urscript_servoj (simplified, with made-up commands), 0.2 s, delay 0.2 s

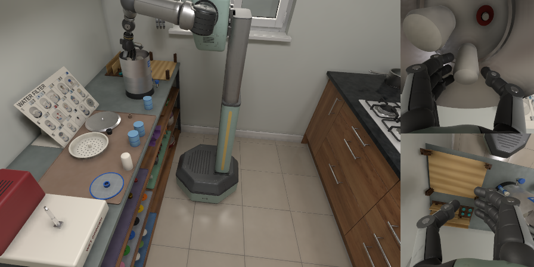R joints 141 66 -136 117 -84 17 27, 438 -404 1221, 0 -1 -100, -28 96 -1, 25, tips 0 -23 145, 23 21 147, 0 21 146, -23 20 146. L joints 100 -7 -117 72 -62 7 77, 592 -87 1079, 20 -4 -98, 8 100 -2, 53, tips 0 34 145, 23 -31 146, 0 -36 147, -23 -31 146. Torso joints 924. Base. Camera -24 1314 1723, 6 -75 -66, -99 -11 3
right: servoj([2.4687, 1.1592, -2.3749, 2.0384, -1.4695, 0.2929, 0.4745])
right: rq_move(204)
right: set_thumb([0.000, -0.023, 0.145])
right: set_index([0.023, 0.021, 0.147])
right: set_middle([0.000, 0.021, 0.146])
right: set_ring([-0.023, 0.020, 0.146])
left: servoj([1.7441, -0.1206, -2.0448, 1.2561, -1.0745, 0.1153, 1.3406])
left: rq_move(148)
left: set_thumb([0.000, 0.034, 0.145])
left: set_index([0.023, -0.031, 0.146])
left: set_middle([0.000, -0.036, 0.147])
left: set_ring([-0.023, -0.031, 0.146])
set_torso([0.924])
set_base([0.000, 0.000, 0.0000])

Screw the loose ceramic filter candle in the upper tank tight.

right: servoj([2.4691, 1.1605, -2.3752, 2.0400, -1.4697, 0.2921, 0.4748])
right: set_thumb([0.000, -0.022, 0.145])
right: set_ring([-0.023, 0.021, 0.146])
left: servoj([1.8063, -0.1060, -1.9918, 1.2747, -1.1363, 0.1612, 1.3538])
left: rq_move(155)
left: set_index([0.023, -0.033, 0.146])
left: set_middle([0.000, -0.033, 0.147])
left: set_ring([-0.023, -0.032, 0.146])
